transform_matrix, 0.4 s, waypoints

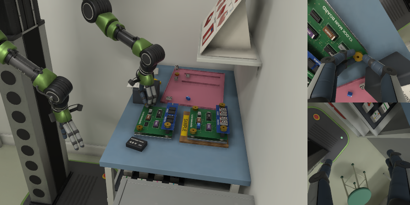R 147 -205 783, 26 -13 -96, 70 -65 28, 126, tips 0 -75 146, 12 74 147, -12 74 147. L 411 27 849, 11 -11 -99, -68 71 -15, 16, tips 0 17 146, 12 -17 146, -12 -16 147. Base. Camera 600 -1062 1503, -13 85 -51, 99 15 2
right matrix: 0.662 0.704 0.257 0.147 0.746 -0.653 -0.131 -0.205 0.075 0.279 -0.957 0.783; gripper: 0.126; thumb: 0.000 -0.075 0.146; index: 0.012 0.074 0.147; middle: -0.012 0.074 0.147
left matrix: -0.724 -0.682 0.105 0.411 -0.690 0.715 -0.113 0.027 0.002 -0.154 -0.988 0.849; gripper: 0.016; thumb: 0.000 0.017 0.146; index: 0.012 -0.017 0.146; middle: -0.012 -0.016 0.147
base: 0.000 0.000 0.000

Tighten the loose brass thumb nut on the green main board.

right matrix: 0.662 0.705 0.257 0.147 0.746 -0.653 -0.132 -0.205 0.075 0.279 -0.957 0.783
left matrix: -0.725 -0.680 0.103 0.411 -0.688 0.717 -0.113 0.026 0.003 -0.153 -0.988 0.849; gripper: 0.003; thumb: 0.000 0.016 0.146; index: 0.012 -0.016 0.147; middle: -0.012 -0.015 0.147
